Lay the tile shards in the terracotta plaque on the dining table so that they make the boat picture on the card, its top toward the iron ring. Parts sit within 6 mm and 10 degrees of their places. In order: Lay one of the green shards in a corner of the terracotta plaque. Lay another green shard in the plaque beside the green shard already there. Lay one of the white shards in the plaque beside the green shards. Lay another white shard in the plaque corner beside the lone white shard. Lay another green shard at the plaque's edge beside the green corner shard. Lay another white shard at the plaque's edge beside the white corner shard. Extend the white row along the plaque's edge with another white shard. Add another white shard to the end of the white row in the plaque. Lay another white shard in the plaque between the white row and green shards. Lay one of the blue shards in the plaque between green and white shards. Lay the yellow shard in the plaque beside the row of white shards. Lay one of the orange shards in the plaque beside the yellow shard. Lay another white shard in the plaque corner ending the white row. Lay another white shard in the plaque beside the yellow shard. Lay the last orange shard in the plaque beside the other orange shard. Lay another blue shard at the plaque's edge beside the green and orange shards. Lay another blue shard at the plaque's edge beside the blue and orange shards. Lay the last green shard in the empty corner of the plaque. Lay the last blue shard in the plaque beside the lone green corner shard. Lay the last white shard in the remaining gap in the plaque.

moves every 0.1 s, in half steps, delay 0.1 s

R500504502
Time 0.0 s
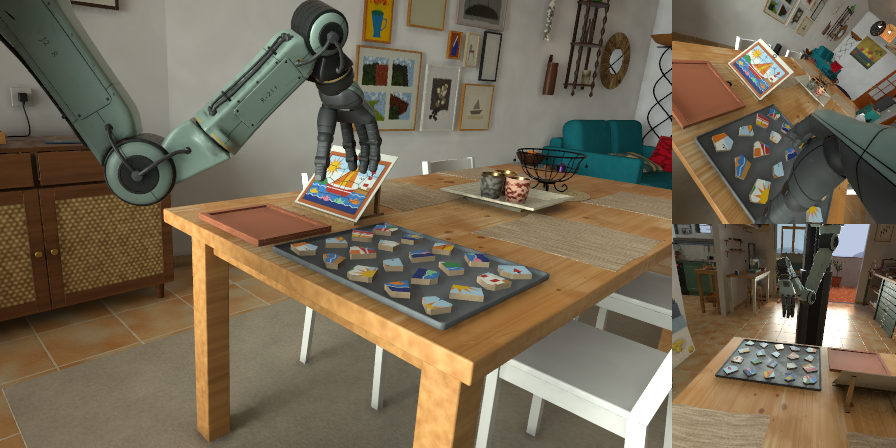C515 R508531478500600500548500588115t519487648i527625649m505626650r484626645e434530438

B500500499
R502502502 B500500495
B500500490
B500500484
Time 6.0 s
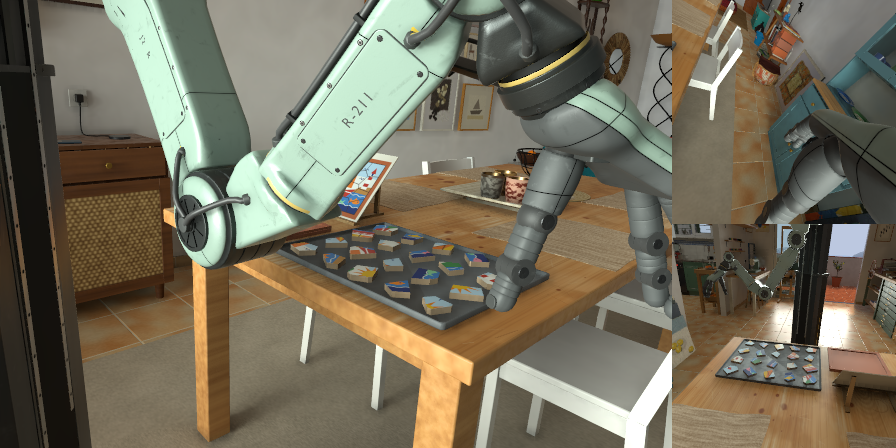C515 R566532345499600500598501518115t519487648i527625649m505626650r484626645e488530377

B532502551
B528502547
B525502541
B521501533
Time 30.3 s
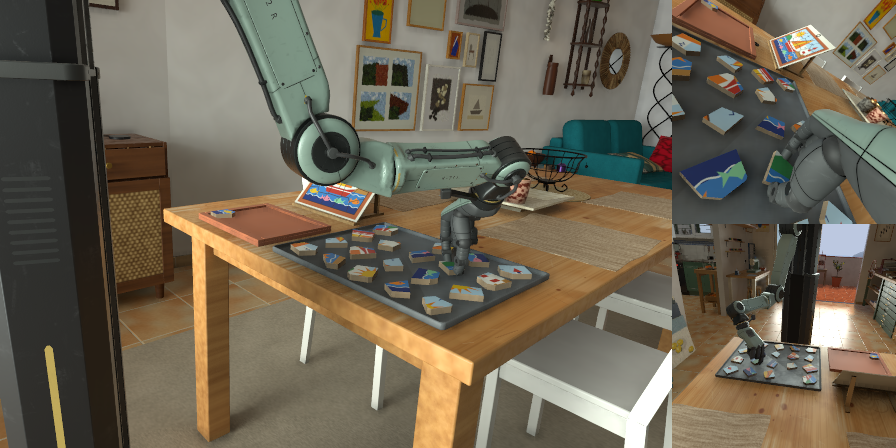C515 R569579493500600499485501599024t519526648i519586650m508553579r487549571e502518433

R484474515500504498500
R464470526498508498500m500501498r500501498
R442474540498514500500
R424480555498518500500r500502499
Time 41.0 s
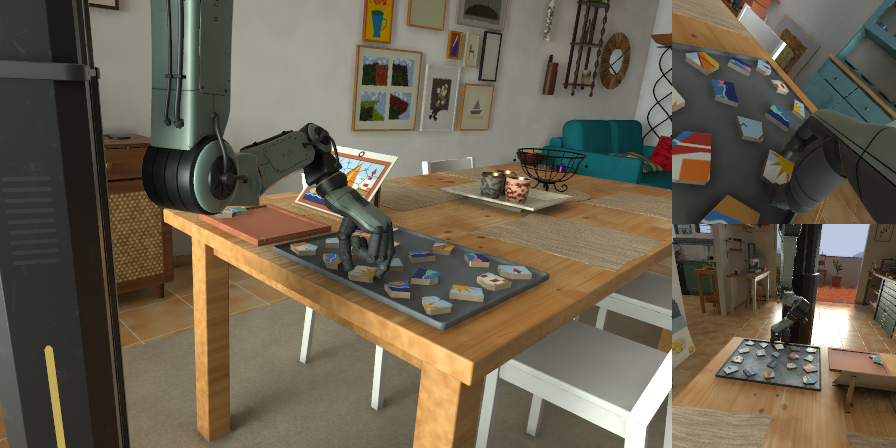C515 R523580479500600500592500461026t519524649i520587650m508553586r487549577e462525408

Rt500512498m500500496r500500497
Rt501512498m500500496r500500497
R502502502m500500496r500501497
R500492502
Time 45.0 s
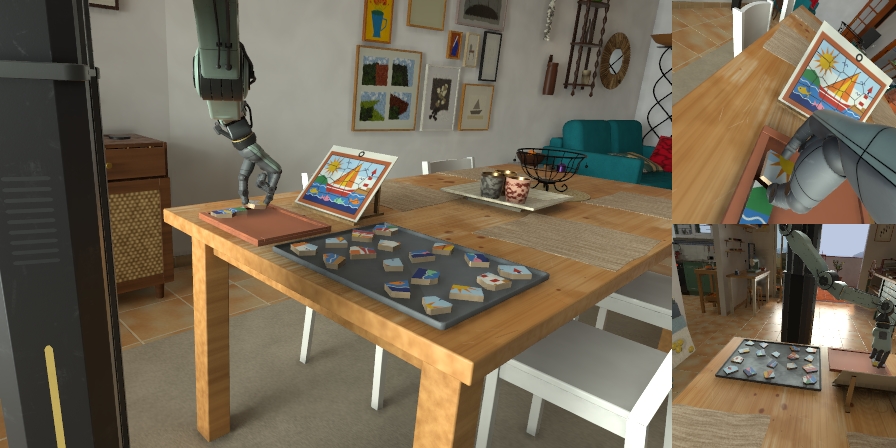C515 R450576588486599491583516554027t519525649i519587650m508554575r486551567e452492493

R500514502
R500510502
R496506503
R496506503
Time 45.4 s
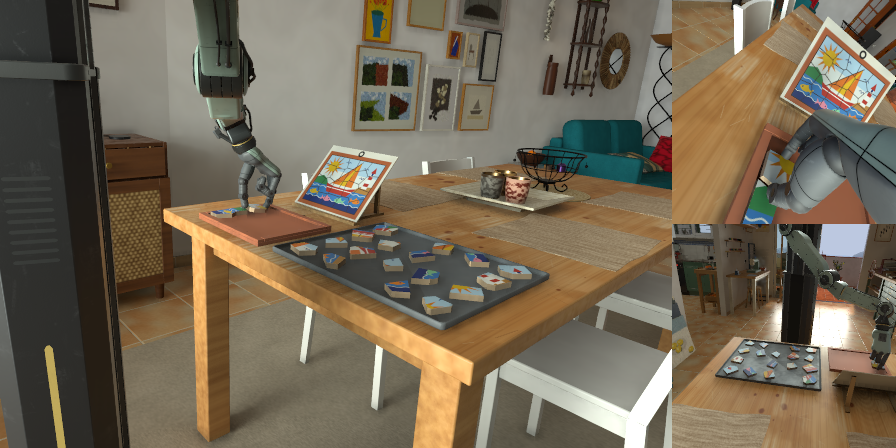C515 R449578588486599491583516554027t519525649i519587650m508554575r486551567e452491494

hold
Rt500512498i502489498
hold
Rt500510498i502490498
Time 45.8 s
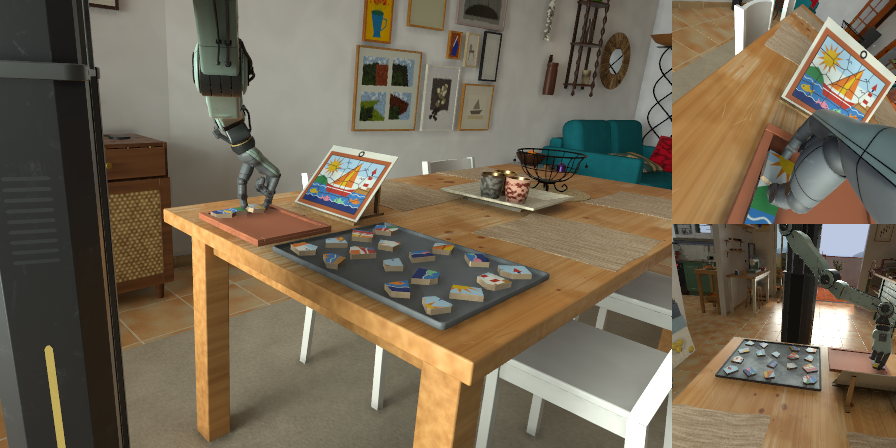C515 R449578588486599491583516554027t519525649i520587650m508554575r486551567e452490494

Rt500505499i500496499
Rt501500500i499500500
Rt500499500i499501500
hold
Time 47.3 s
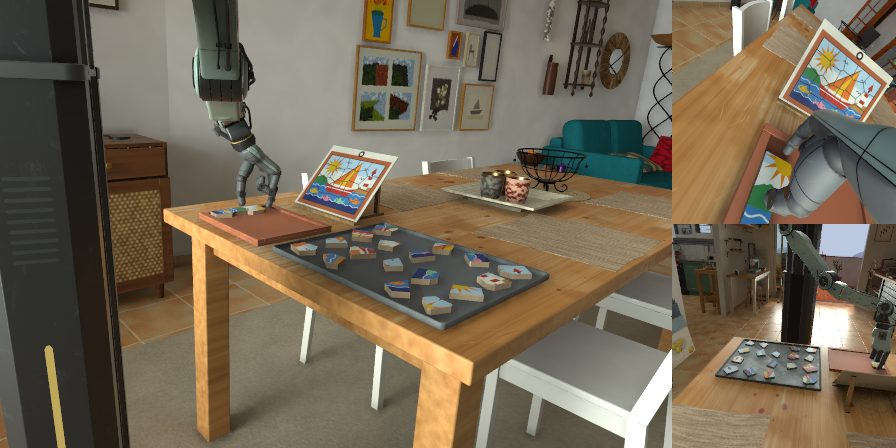C515 R450575587486599491583516553041t519516649i519599650m508553582r487550572e453494491

R552484449502508498500r500499505
R561488439502512498500m500500503r500499503
R571494429500514498500
R580496422499514496500m500500501r500500501
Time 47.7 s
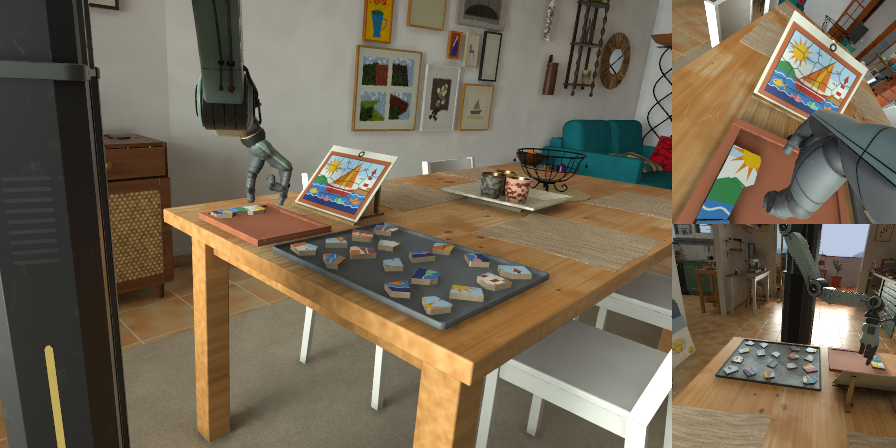C515 R462570574487599494588514546043t519514649i519599650m508552589r487548579e460509473

R583498415499516496500
R585498413500516498500
R587500413500516498500
R587500413499516496500
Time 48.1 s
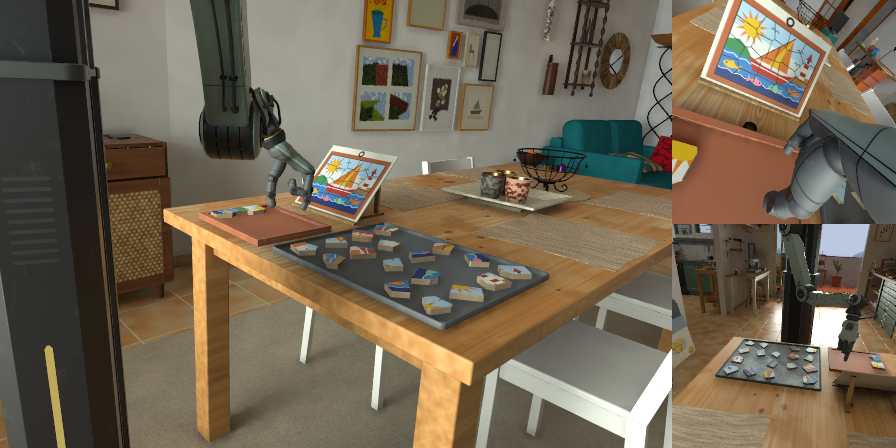C515 R478569558488599496592513537043t519514649i519599650m508552590r487549580e464516460

R587500413499518496500
R587502415499518496500
R587502413499516494500
R587502413499516494500
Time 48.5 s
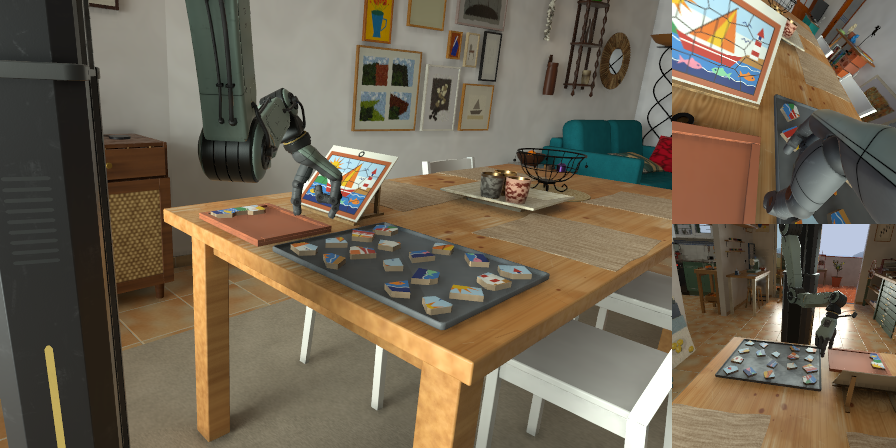C515 R496568538490599498596510525043t519514649i519599650m508552590r487549580e469522444

R585504415499516496500
R585504415499516496500
R585504413497516496500
R585506413497516496500
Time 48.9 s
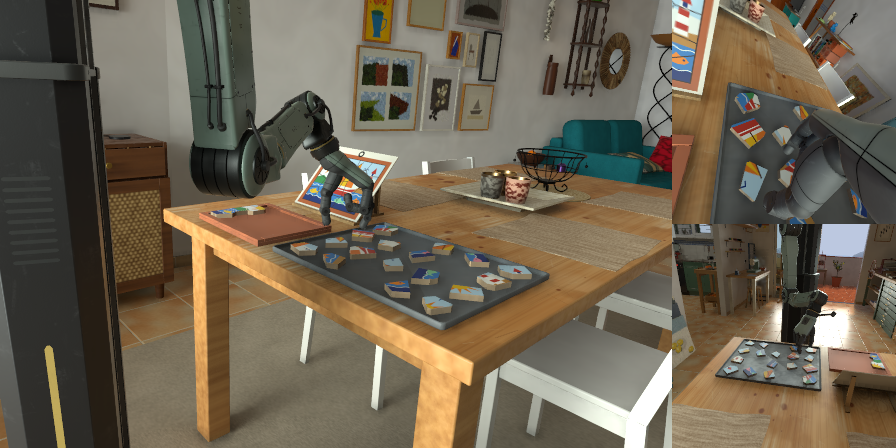C515 R515568519492600500599508513043t519514649i519599650m508552590r487549580e470524430

R585506415499516494500
R585506415499518494500
R585508415499518494500
R585510415499516494500
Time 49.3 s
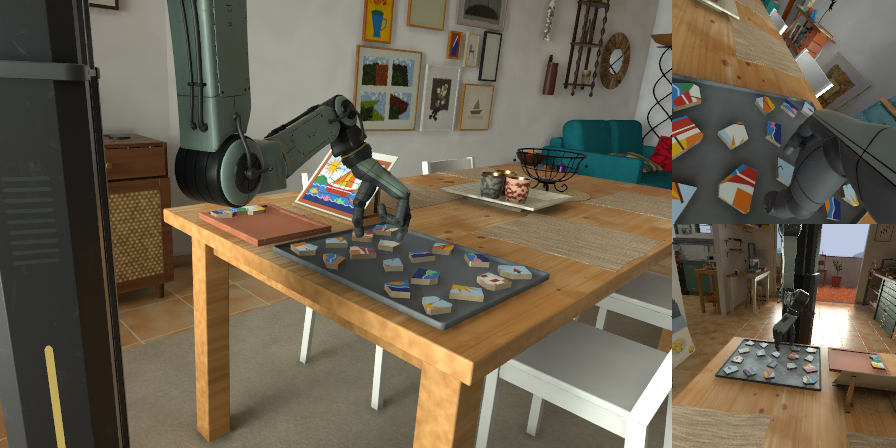C515 R533568499494600500600506500043t519514649i519599650m508552590r487549580e468525421

R587510415499516494500
R587510415497516494500
R585514415497516496500
R582516420497516496500
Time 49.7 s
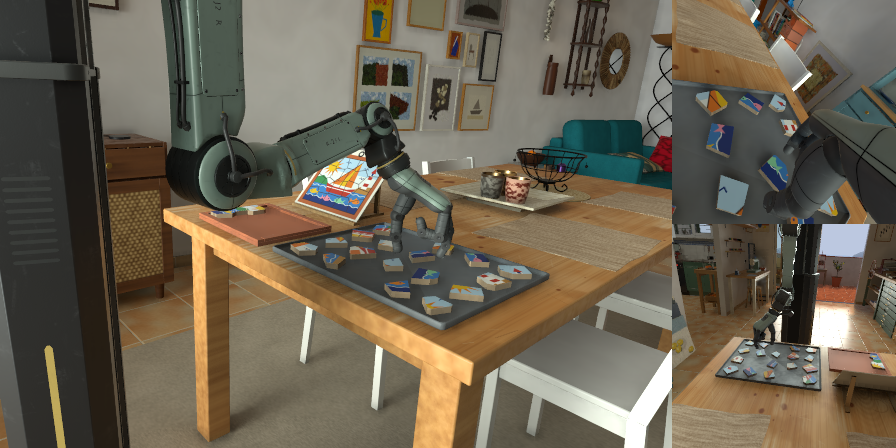C515 R552569480497600501599503488043t519514649i519599650m508552590r487549580e466525418

R571518429497514494500
R556518446497510494500
R539514465499508496500
R525510480
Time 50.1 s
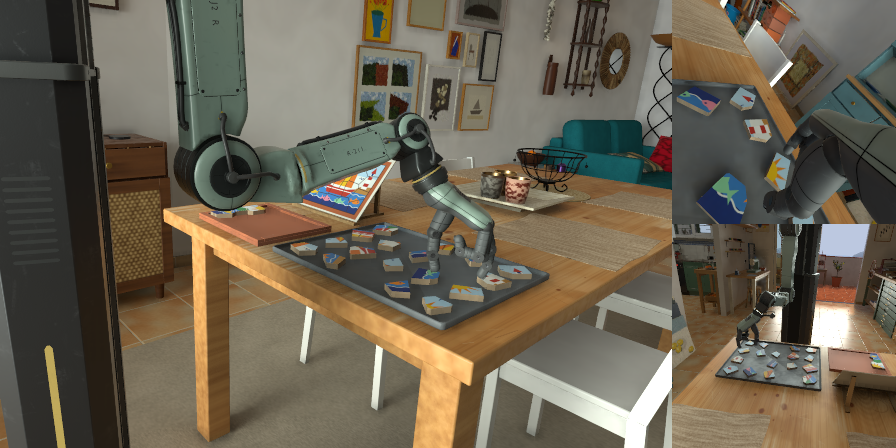C515 R568573463499600500597501478043t519514649i519599650m508552590r487549580e468525420

hold
hold
R502504502
hold
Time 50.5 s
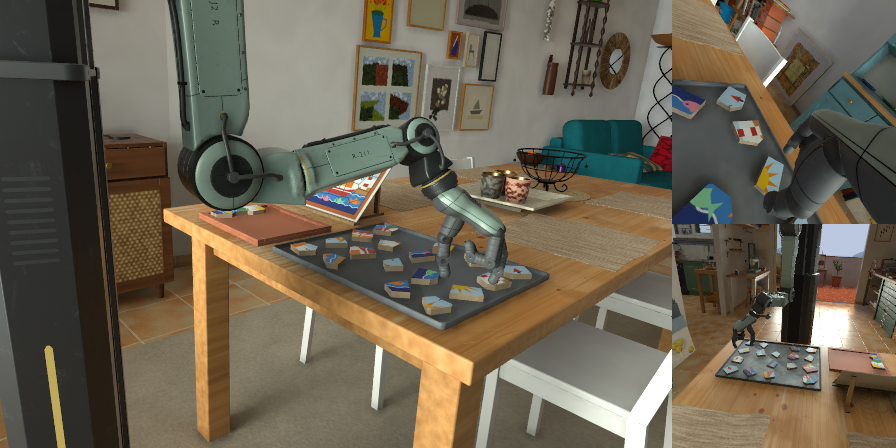C515 R570573461500600500597500476043t519514649i519599650m508552590r487549580e469525420

R504508501
R505520503
R505528505500502498500
R503530504
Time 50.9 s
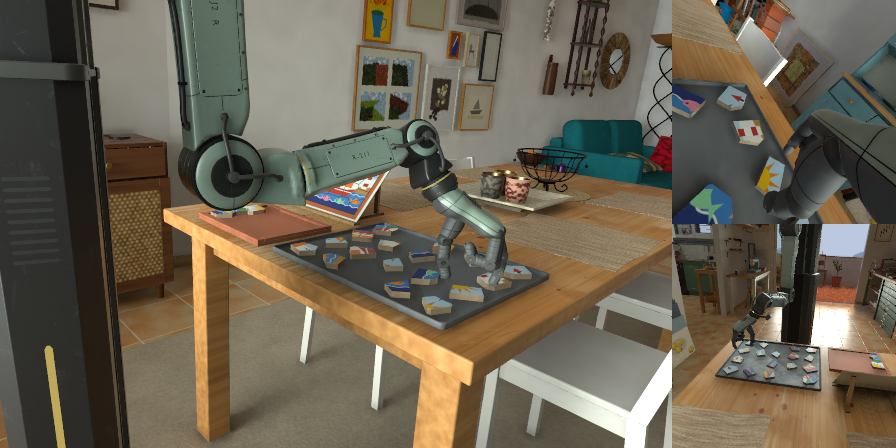C515 R570575461500600500597500477043t519514649i519599650m508552590r487549580e469525420

R502526502t500501500i500499500
R502518500t500505500i500495500m500500499r500500499
R502512500t500501500i500499500m500501500r500500501
Ri500499500m501500500r500500501
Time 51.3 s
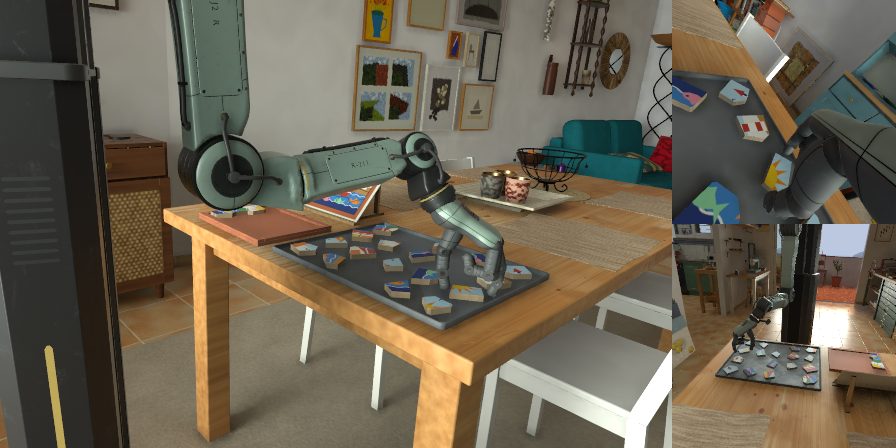C515 R570580462501600500597499476039t519516649i519597650m508552589r487549579e469525420

R502506502m500500501r500500501
R502504502t500502500i500497500
Rt500506500i500493500
Rt500510500i500490500
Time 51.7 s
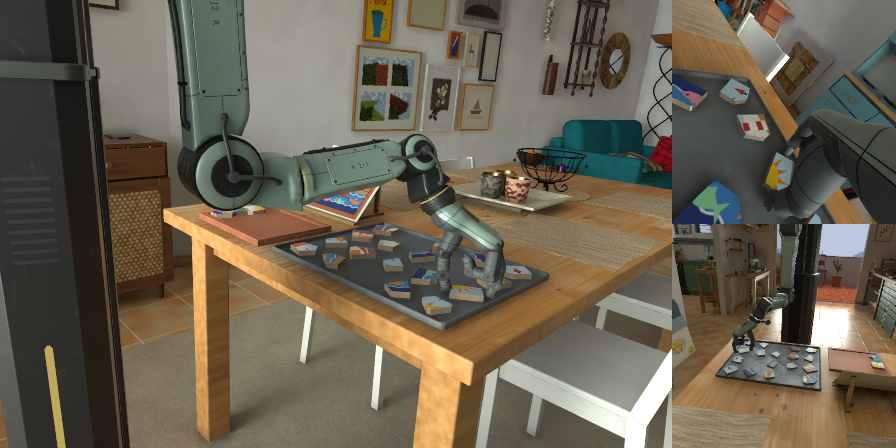C515 R570580462501600500597499476039t519516649i519595650m508552590r487549580e469525420

Rt500504500i500495500
Rt501500500i500499500m500500499
Rt501503500i501495500m500500498r500500498
Rt500509499i501491499m500499496r500500496
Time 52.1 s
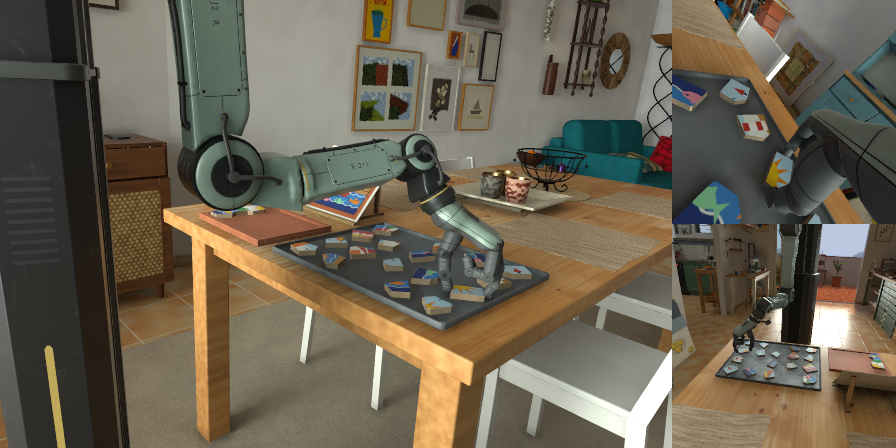C515 R570580462501600500597499476034t520519649i519592650m508552590r487549580e469525420

Rt500511499i501490499m500500496
Rt500512498i501489498m500500496r500500496
Rm500500496r500500497
Rm500500496r500500497
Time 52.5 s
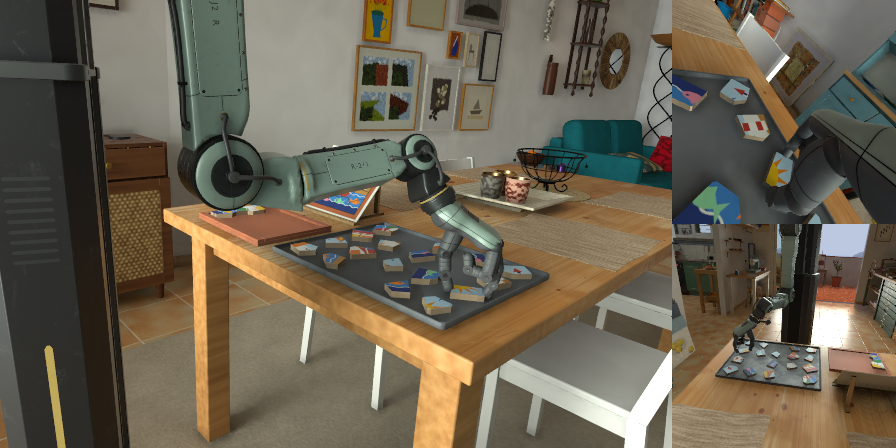C515 R570580462501600500597499476032t519520649i519590650m508552585r487549575e469525420

Rm500500496r500500497
hold
R502500502t501512499m500500496r500501497
R500492502
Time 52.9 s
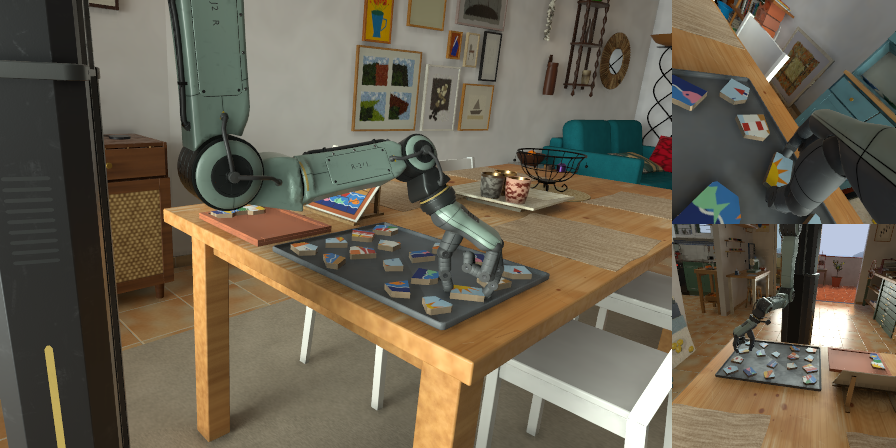C515 R570580462501600500597499476032t519520648i519590650m508552580r487549572e469525420

R497482507498496500500m500501497r500501497
R485474521498488500500
R470470537500480500500i501489499m500501498r500501498
R455474556500472500500
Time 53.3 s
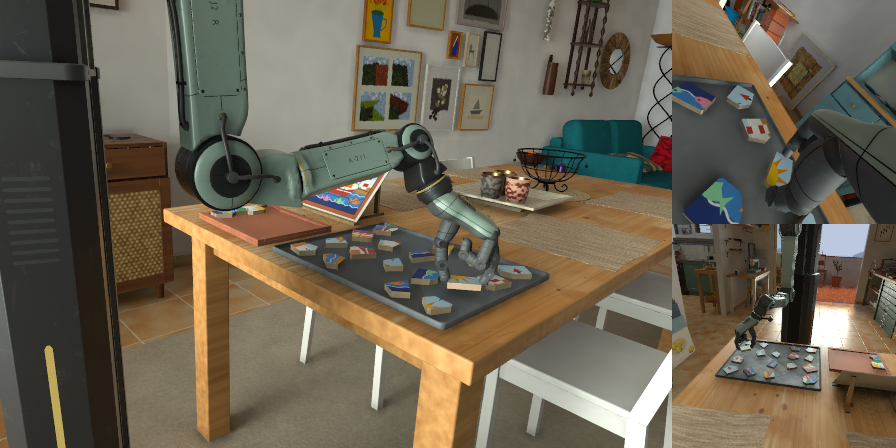C515 R568575465501600499598499482032t520521649i519590650m508553577r487550569e468525420

R443482570500464500500
R430490582500456500500i502488498m500501500r500501499
R426494591502452500500
R424498592502452500500
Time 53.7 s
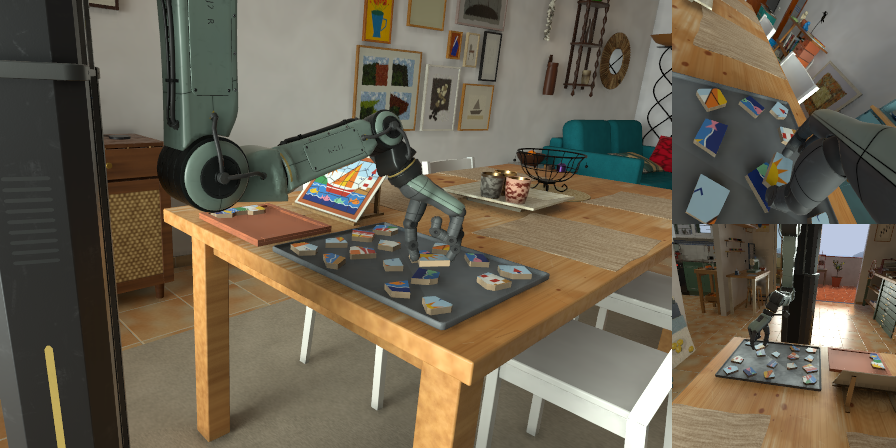C515 R554570481503600499599498511032t520521649i519590650m508554576r486551568e464525416

R424500592502452502500
R424500594502450502500
R424500594502450500500
R422500594502452502500
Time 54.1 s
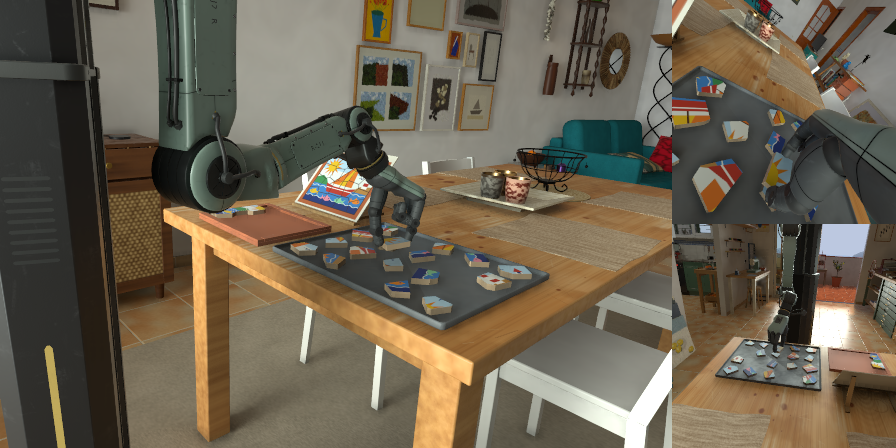C515 R537569501503600500588497546032t520520649i520590650m508554576r486551567e463525414

R422500592502452502500
R424502594504450501500
R424504594504450501500
R424502594502450502500
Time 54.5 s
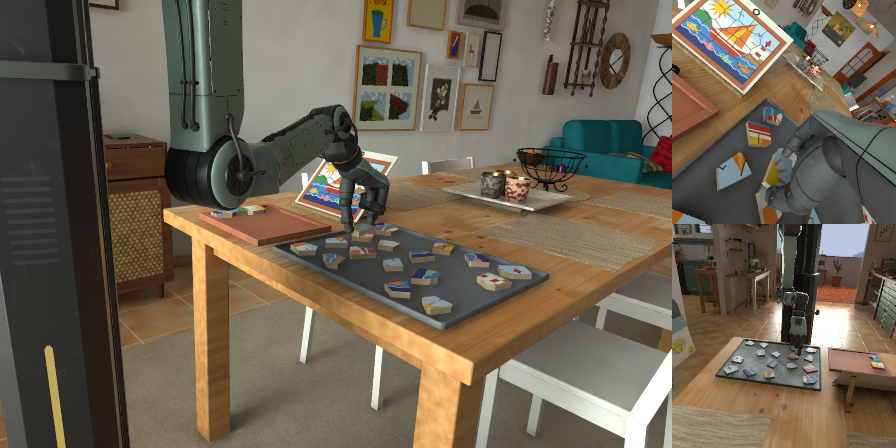C515 R519569522504600502565496575032t520520649i520590650m508554576r486551567e466525418

R424504592502450502500
R424506594502452502500
R424506594504452501500
R424506594505450503500
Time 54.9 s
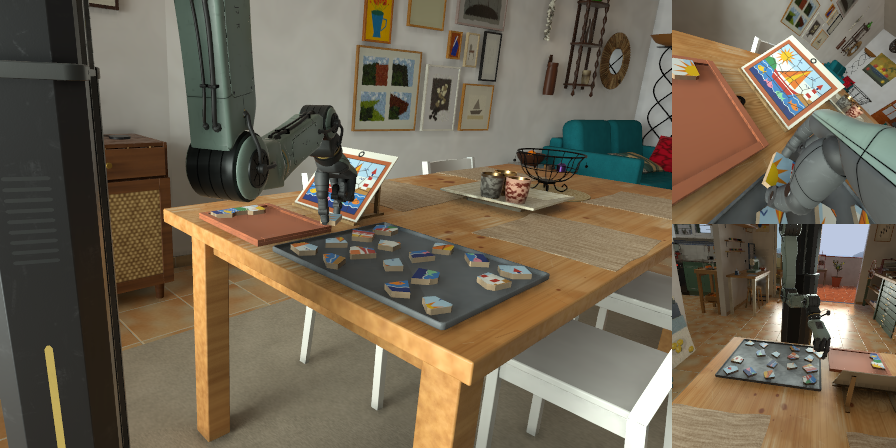C515 R500569545503600504529495596032t520520649i520590650m508554576r486551567e470524432

R424506594503450504500
R424506594502452502500
R424508594502452502500
R424508594503450504500
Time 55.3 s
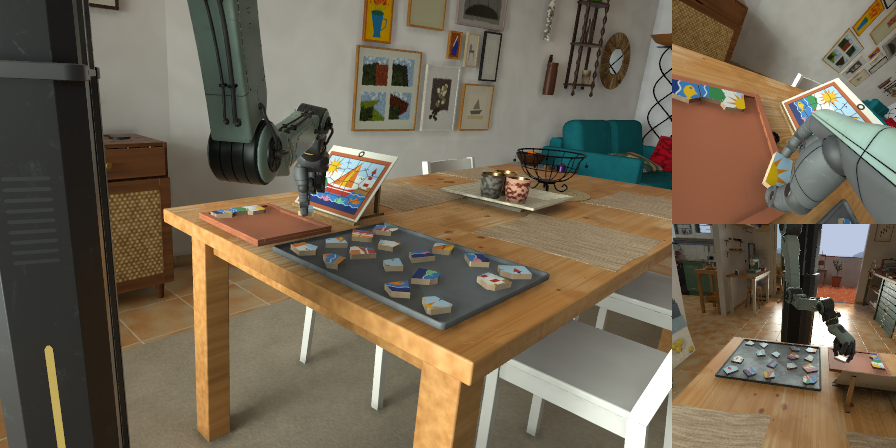C515 R484570563501600505497495600032t520520649i520590650m508554576r486551567e473522444

R426508591505452503500
R434508582505458503500
R443508574502462502500
R448508567502466502500
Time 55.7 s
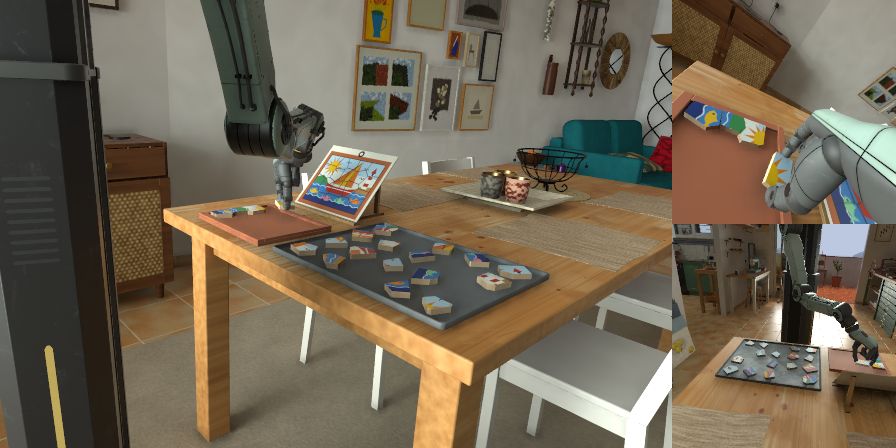C515 R467572583498600506460493591032t520520649i520590650m508554576r486551567e474511470

R455510558502472502500
R462510551502476502500
R474508539502482502500
R484506527500488502500
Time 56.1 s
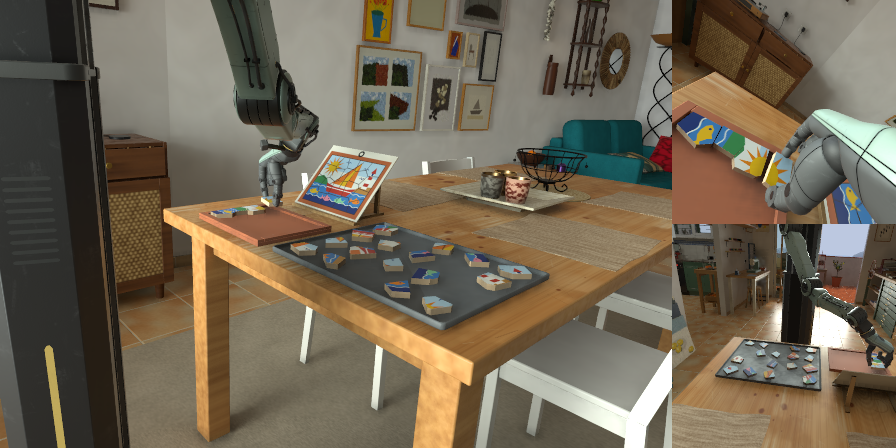C515 R458573594496600507443492582032t520520649i520590650m508554576r486551567e474500486

R492504513500494502500
hold
R502504502
hold
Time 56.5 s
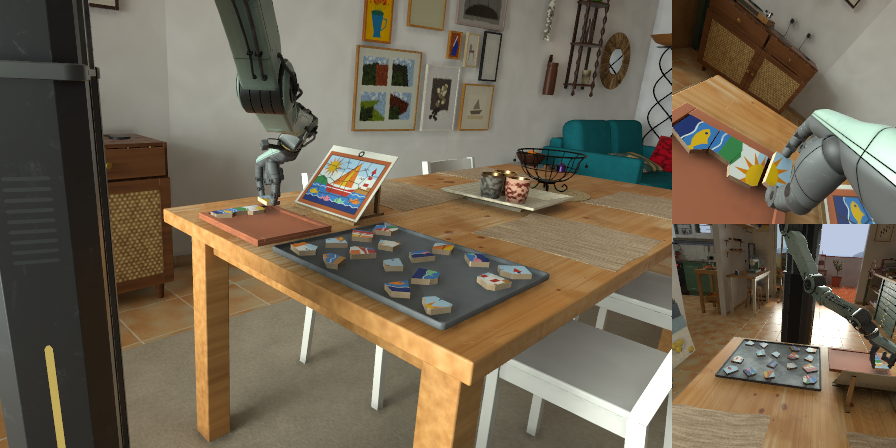C515 R457573595495600507441492581032t520520649i520590650m508554576r486551567e474497489

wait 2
R503506504
hold
R503504504
hold
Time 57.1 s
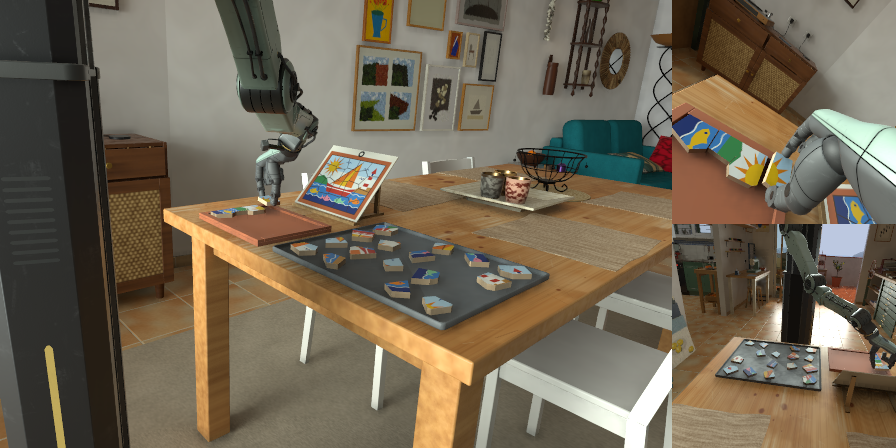C515 R457573596495600507441492581032t520520649i520590650m508554576r486551567e475497489

R503504504
hold
R502506502
R502512502
R502518502
R500520502
R500520502
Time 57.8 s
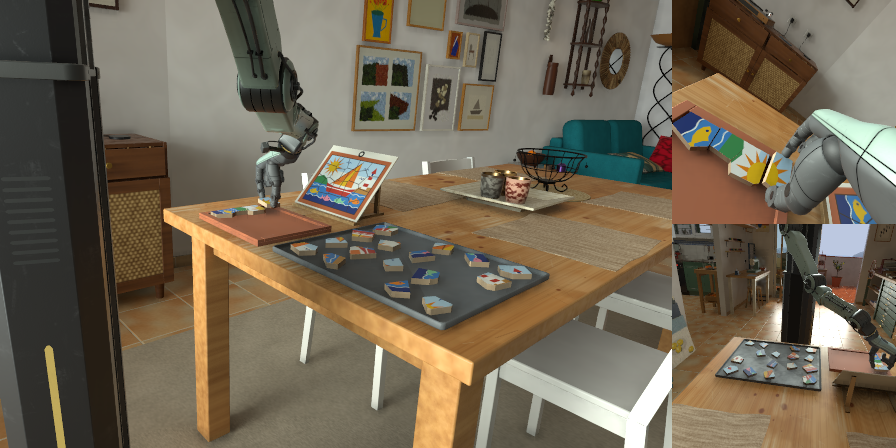C515 R457575595495600507441492581032t520520649i520590650m508554576r486551567e475496490

R501516504
R503512504
R503510504
R503510504
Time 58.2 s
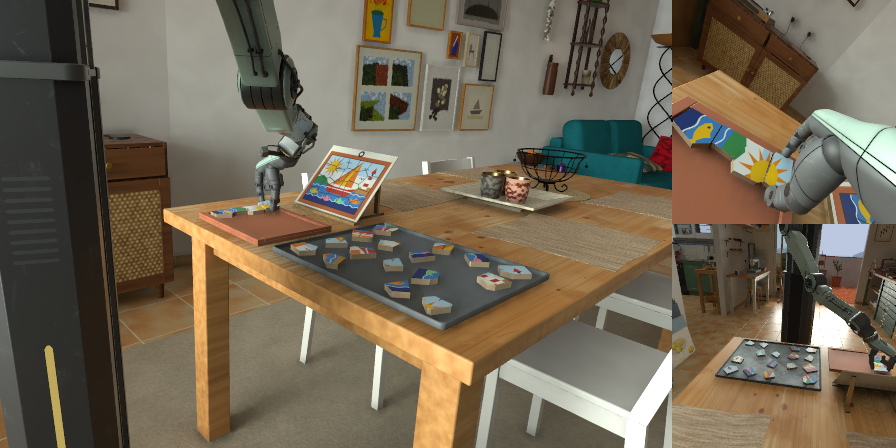C515 R457577595495600507441492581033t521520649i520590650m508554576r486551567e475495490

hold
hold
Rt500511498i501490498
Rt500505499i501495499
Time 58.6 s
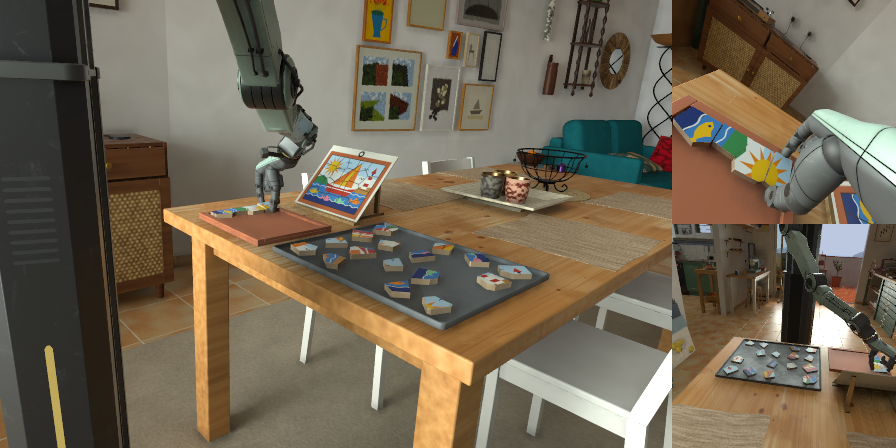C515 R457578595495600507441492581033t520520649i520590650m508554576r486551567e475495491

Rt500499500i500500501
Ri500501500
hold
Rt500499500i500501499
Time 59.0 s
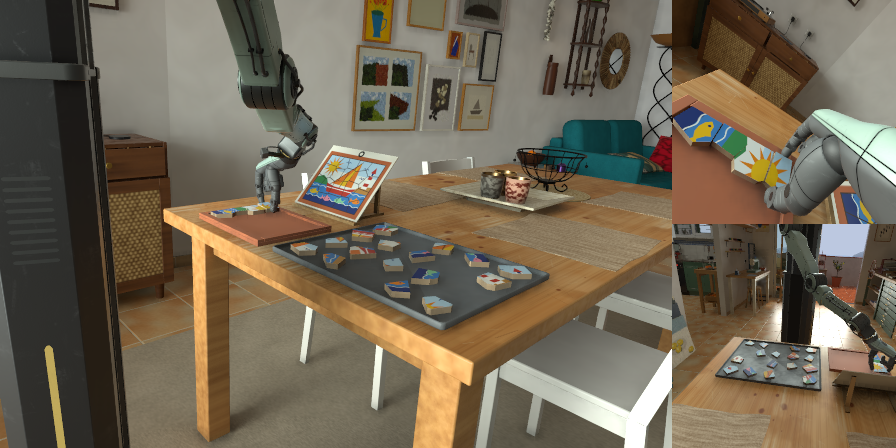C515 R457578595495600507441492581035t520518649i520591650m508554576r486551567e475495491

Rt500499500i500501500
Rt500497500i500503500m500500501r500500501
Rt500498500i500503500m500499506r500498506
Rm500500507r500497508
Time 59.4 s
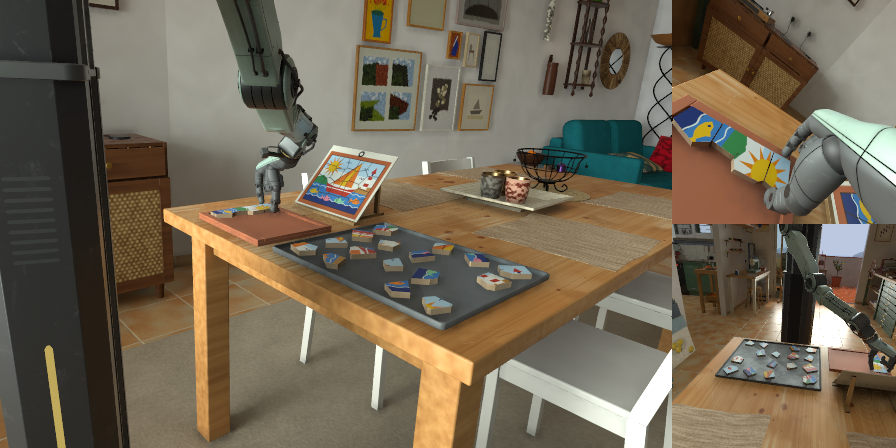C515 R457578595495600507441492581038t520517649i520593650m508554576r486551568e475495491

Rt499501500i499500500m500498512r500498509
R503500504t499505500i499496501m500499509r500499507
R504492501t500506500
R515484491i500497500m500500501
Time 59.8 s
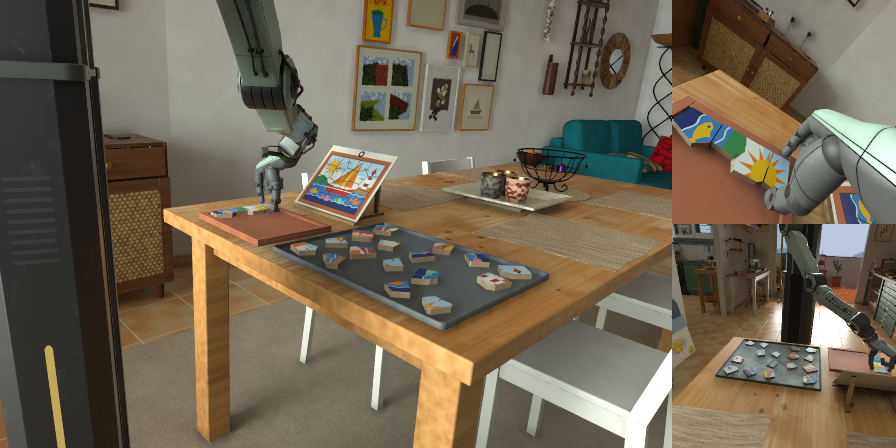C515 R457577595495600507441492581033t519520649i519592650m508552589r487548579e475496490

R531478479t500501500r500500501
R551478463500502500500t500501500
R568482446498504500500i500499500m500500501
R582488434498504500500
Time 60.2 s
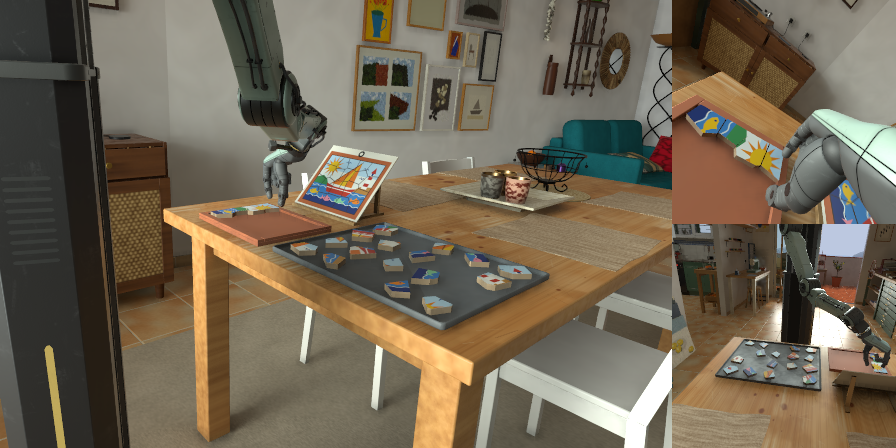C515 R467571587495600507443492582030t520522649i519591650m508552589r487548580e478505478

R595492426498504498500
R600496419496504499500
R600500419496504499500
R602502418496506499500
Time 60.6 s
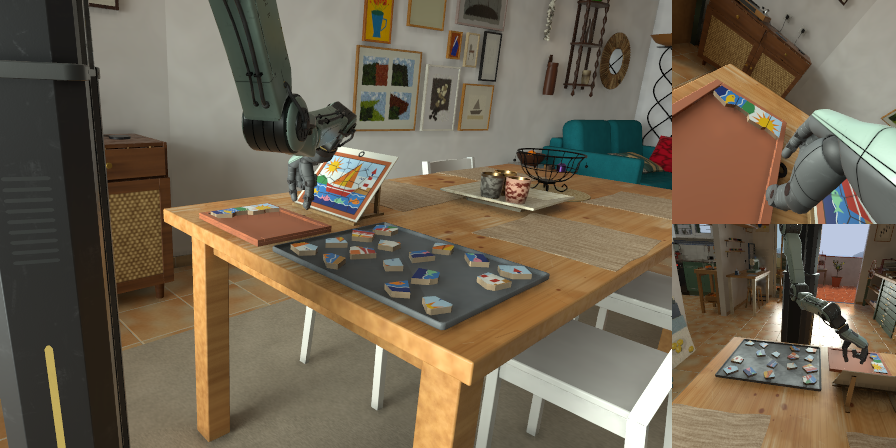C515 R488569569497600506445493584030t520522649i519590650m508552590r487548580e483513463

R602502418
R600504419496504499500
R600506419496506499500
R602506418496506499500
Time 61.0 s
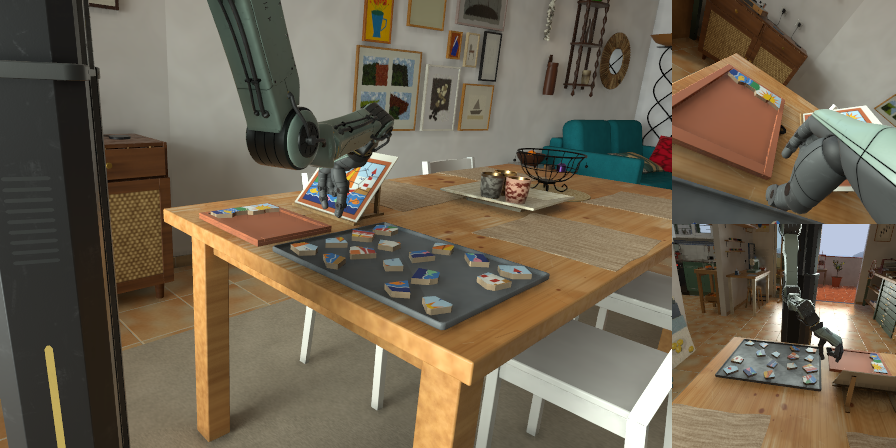C515 R506569553498600505448495585030t520522649i519590650m508552590r487548580e486517455

R602508418496504499500
R602508420496504499500
R602512420496504499500
R602514418496504499500
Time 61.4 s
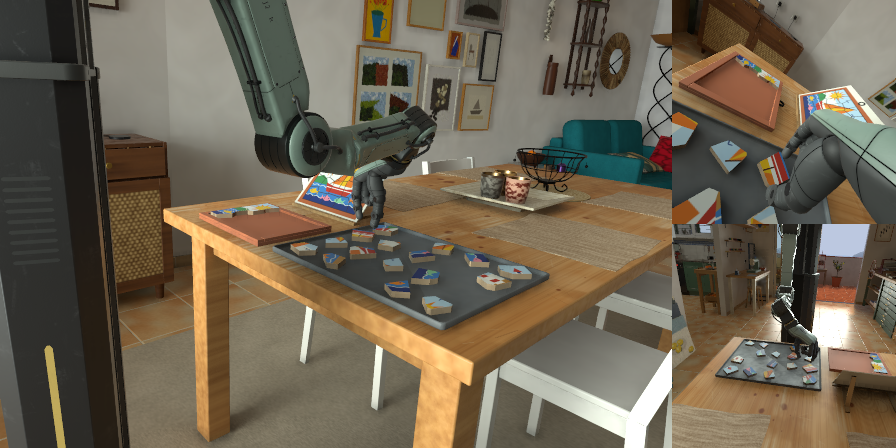C515 R528569534498600503452496587030t520522649i519590650m508552590r487548580e491518447

R602518418496504499500
R592518428496504499500
R577518441496504499500
R560518456
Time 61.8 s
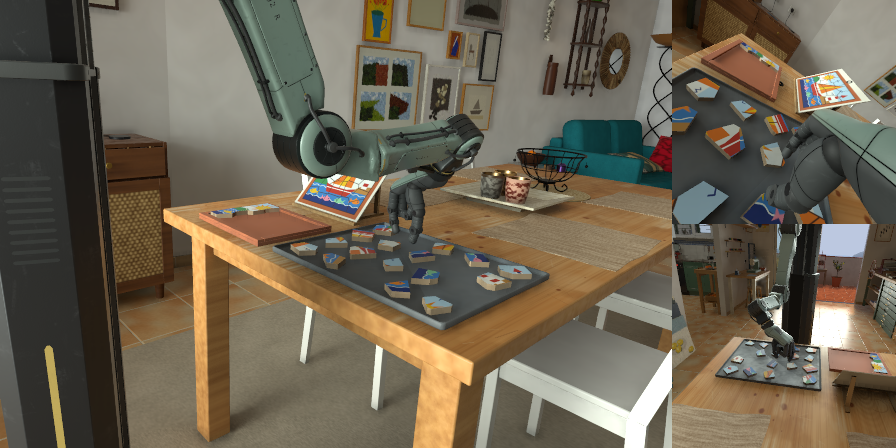C515 R550572515499600501455498589030t520522649i519590650m508552590r487548580e501516442

R540514473498502498500
R522508486
R510506496
hold
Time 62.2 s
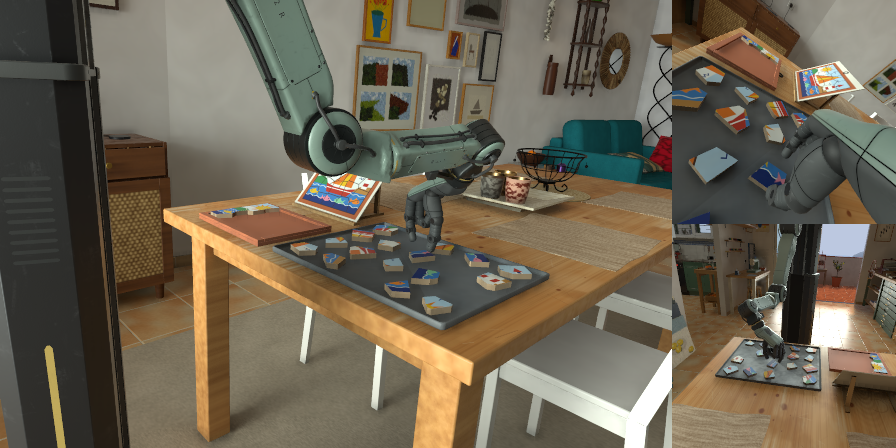C515 R555574511499600501456499590030t520522649i519590650m508552590r487548580e503516441

hold
R502506502
R502514500498500498500
R502524500
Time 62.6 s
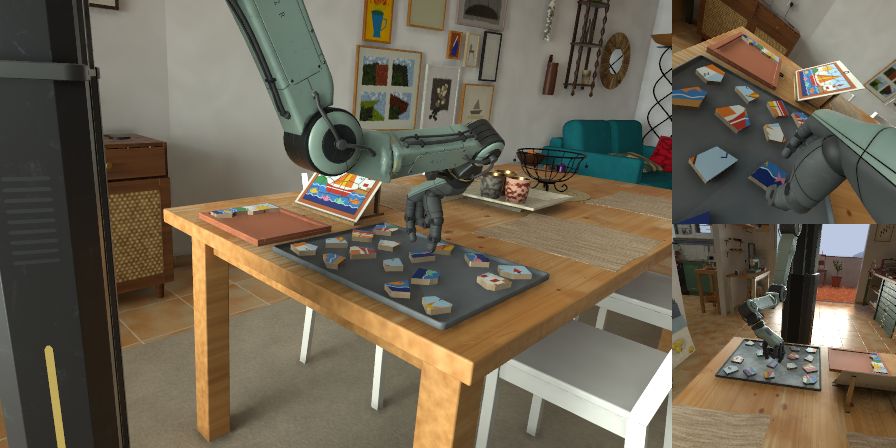C515 R555575511500600500456500590030t520522649i519590650m508552590r487548580e503516441

R502528500
R502526502t500501500i500498500
R502522502t500504499i500496499m500500499r500500499
R504514501t500501500i500499500m500501500r501500500
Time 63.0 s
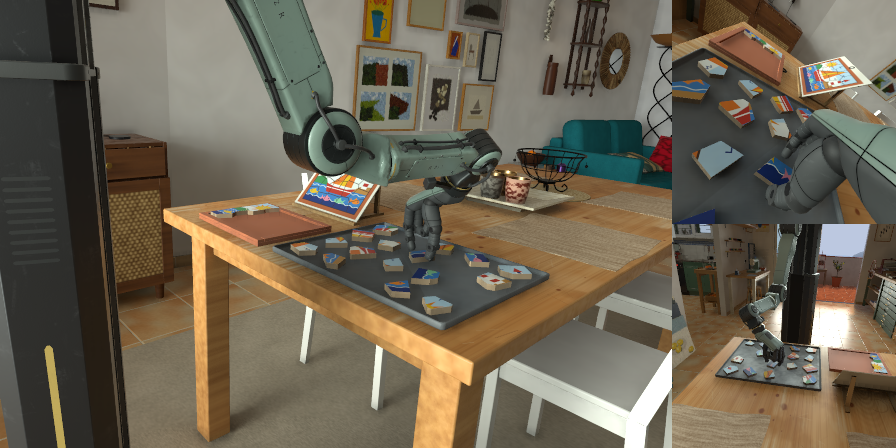C515 R555579511500600499456501590029t520523649i519589650m508552590r487548580e503516441

Rr500500501
R502506502r500500501
Rt500501500i500499500
Rt500505500i500495500
Rt500509500i501491500
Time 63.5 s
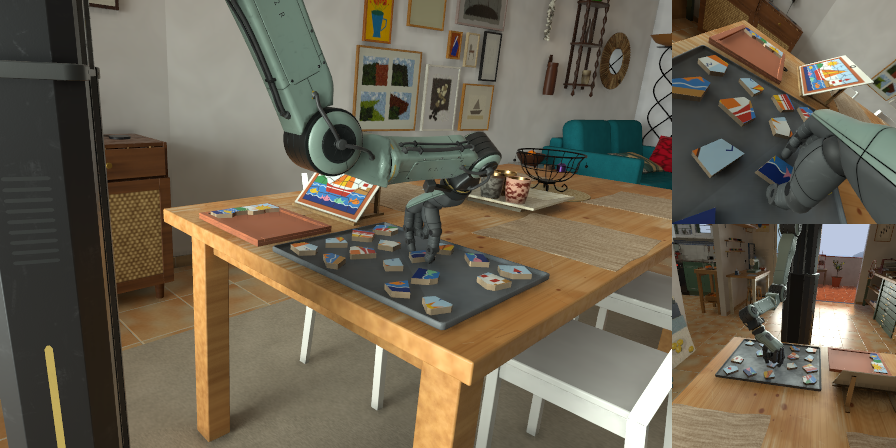C515 R555580511500600500456501590026t520525649i520588650m508553590r487548580e503516442

Rt500505500i501490500
Rt500505500i500495500
Rt500503499i500497499r500500499
Rt501508498i501494498m500500497r500500497
Rt501511497i501490497m500499496r500500496
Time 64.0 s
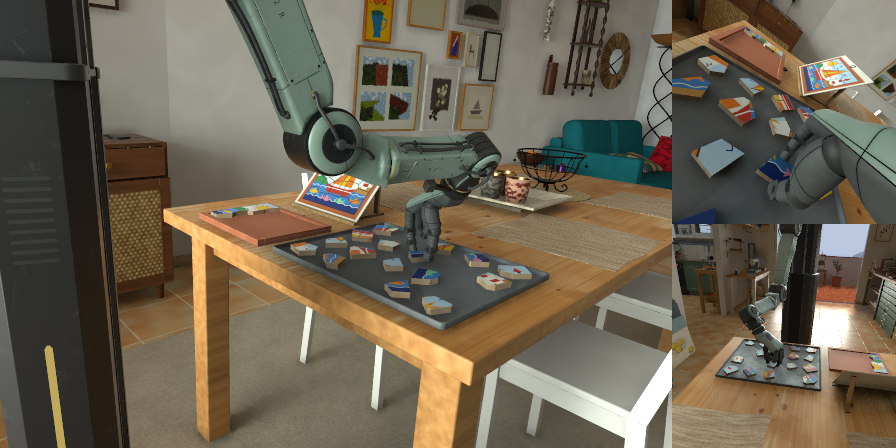C515 R555580511500600500456501590020t519529649i520583650m508553590r487548580e503516441

Rm500500496
Rt500511498i501489498m500500496r500500496
Rm500500496
Rt501511498m500500496r500500497
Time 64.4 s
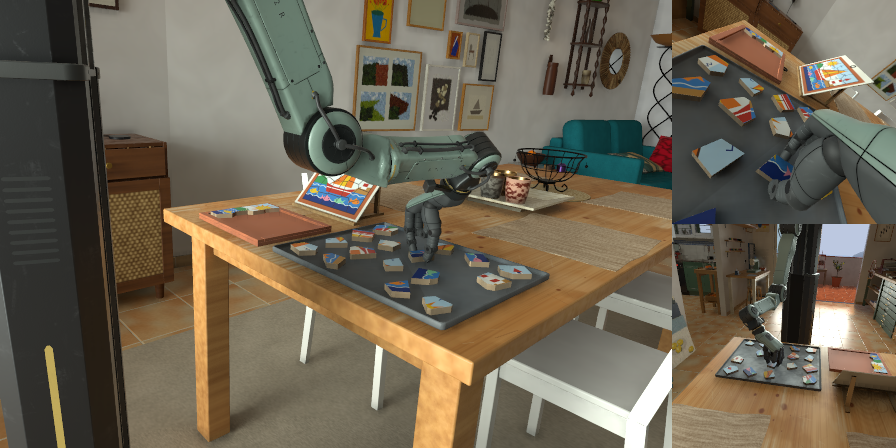C515 R555580511500600500456501590019t520530648i520582650m508553585r487548576e503516441

Rm500500496r500501497
R502502502
R502494502500502500500m500500496r500501497
R498484502
